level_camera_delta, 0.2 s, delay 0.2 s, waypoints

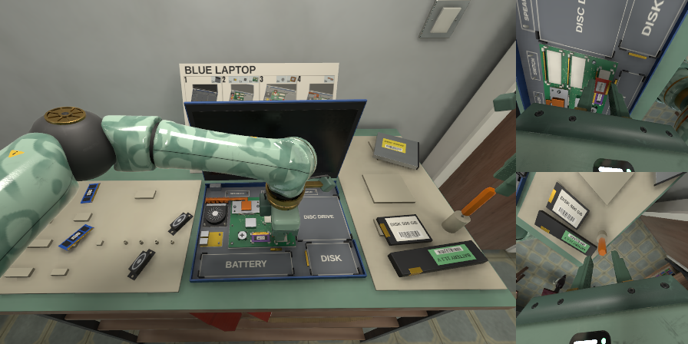R 468 328 278, 1 100 0, 54 0 84, 34. L 47 459 250, -1 100 0, 3 0 -100, 26. Base. Head -1 47. Camera 508, 0 73 68, 100 0 0

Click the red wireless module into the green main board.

R499500500500501499500 L509514498501500499474 B500500500 E499500
